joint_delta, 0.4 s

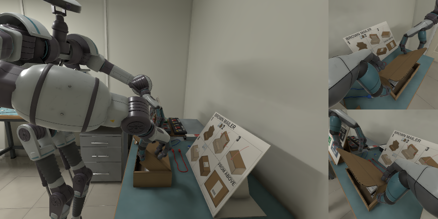R joints 85 62 -92 95 115 -43 -23, 647 -259 144, -25 25 -93, 71 71 0, 49, tips 22 24 153, 30 92 154, 6 94 155. L joints 67 42 -72 123 38 -66 74, 576 -30 189, -8 -34 -94, -98 21 1, 65, tips 22 -16 153, 30 -101 155, 6 -101 154. Torso joints 542. Base. Camera 785 -828 468, -16 96 -23, 98 18 5

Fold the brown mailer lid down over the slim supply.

R503500500501498497503497t500500500i500498500m500497500 L592345442500474285539503t499502500i500499500m500499500 T499 B500500500
